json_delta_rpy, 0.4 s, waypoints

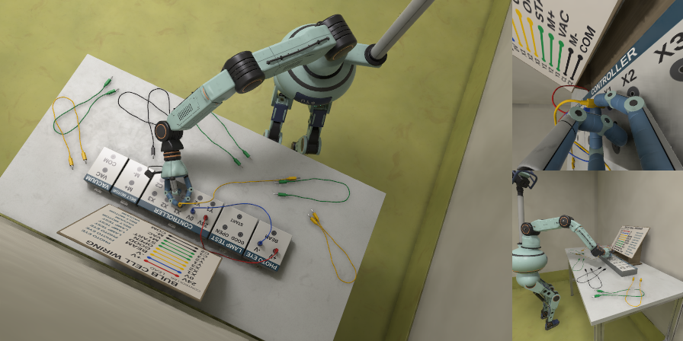R 558 -461 75, 91 25 -32, -36 11 -93, 17, tips 0 28 100, 7 -1 140, -14 4 143. Base. Camera 881 -323 1531, -31 8 -95, -9 99 11

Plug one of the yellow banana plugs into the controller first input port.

{"arm": {"position": {"x": -0.7, "y": -0.8, "z": -4.8}, "rotation": {"roll": 2.1, "pitch": -0.1, "yaw": -0.8}, "grip": 0.02, "index": {"index_x": -10.5, "index_y": 1.5, "index_z": -5.6}, "middle": {"middle_x": 8.1, "middle_y": -1.1, "middle_z": -2.8}}, "base": {"forward": -0.9, "left": -0.3, "turn_left": 0.0}}
